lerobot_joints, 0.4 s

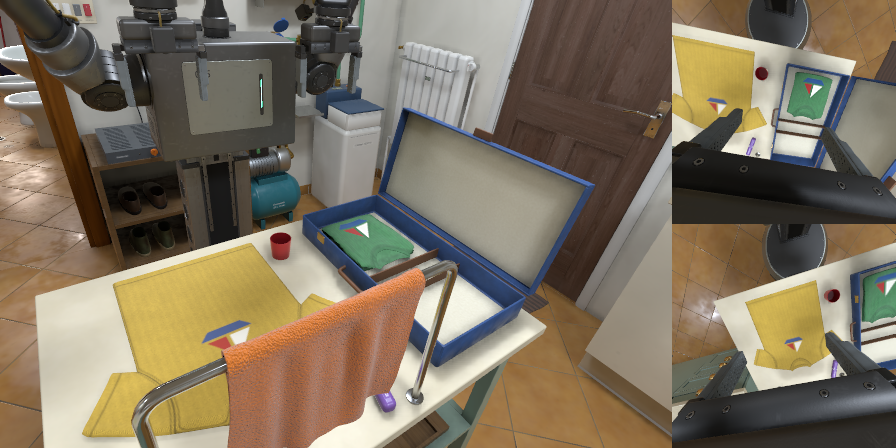R joints 144 30 -90 124 -84 54 -173, 344 -178 421, 0 0 -100, 0 100 0, 110. L joints 163 17 -123 120 -46 56 -166, 364 134 418, 0 0 -100, 0 100 0, 110. Torso joints 702. Base. Camera 1082 -298 624, -70 47 -54, 52 85 7
{"right_j1.pos": 144.2, "right_j2.pos": 29.7, "right_j3.pos": -90.4, "right_j4.pos": 123.9, "right_j5.pos": -83.6, "right_j6.pos": 53.6, "right_j7.pos": -172.6, "right_grip.pos": 100, "left_j1.pos": 162.7, "left_j2.pos": 17.4, "left_j3.pos": -123.3, "left_j4.pos": 119.6, "left_j5.pos": -46.4, "left_j6.pos": 56.0, "left_j7.pos": -166.0, "left_grip.pos": 100, "t1.pos": 701.5, "forward.pos": 0.0, "left.pos": 0.0, "turn_left.pos": 0.0}

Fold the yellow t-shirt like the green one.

{"right_j1.pos": 144.2, "right_j2.pos": 29.6, "right_j3.pos": -90.3, "right_j4.pos": 124.0, "right_j5.pos": -83.5, "right_j6.pos": 53.7, "right_j7.pos": -172.4, "right_grip.pos": 100, "left_j1.pos": 162.8, "left_j2.pos": 17.5, "left_j3.pos": -123.2, "left_j4.pos": 119.8, "left_j5.pos": -46.4, "left_j6.pos": 56.0, "left_j7.pos": -165.9, "left_grip.pos": 100, "t1.pos": 701.5, "forward.pos": 22.3, "left.pos": -2.4, "turn_left.pos": -12.8}
